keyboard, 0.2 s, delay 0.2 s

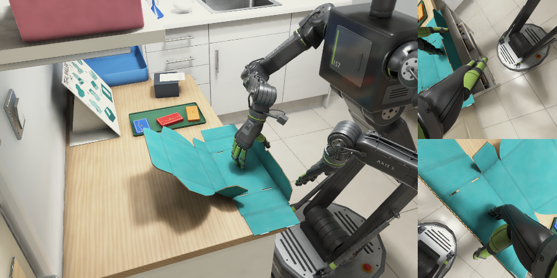R 136 752 938, 28 94 20, -80 34 -49, 96, tips 15 -11 123, 21 106 124, 4 109 124, -13 107 122, -28 104 102. L 326 726 711, 16 91 -39, 35 -42 -84, 29, tips 55 -104 74, 27 -143 97, 5 -153 102, -18 -144 97, -40 -123 85. Base. Camera 1589, -2 59 81, 100 3 0

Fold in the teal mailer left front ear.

R> thumb -1 -1 -1 middle -1 -1 0 L> a20 r2 s11
